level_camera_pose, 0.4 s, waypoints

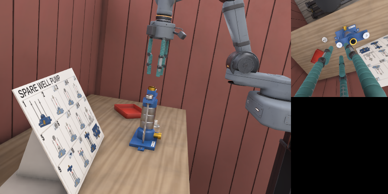R 62 129 1027, 0 100 0, 24 0 -97, 46. Base. Camera 410, 3 23 97, 99 -13 0
R515532507500600500524500403046 B500500500

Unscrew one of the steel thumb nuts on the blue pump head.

R515550508
